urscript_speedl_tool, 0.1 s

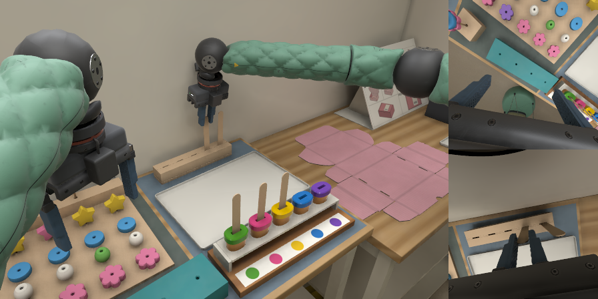R -60 455 885, -12 98 16, 80 0 61, 20. L -181 328 349, 0 100 0, 53 0 85, 110. Camera 601, -1 54 84, 100 1 0

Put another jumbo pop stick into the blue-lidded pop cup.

speedl(in_tool([0.003, 0.000, -0.003, 0.02, 0.01, 0.00]), a=5) # right
rq_move(225) # right
speedl(in_tool([0.000, 0.000, 0.000, 0.00, 0.00, 0.00]), a=5) # left
rq_move(0) # left
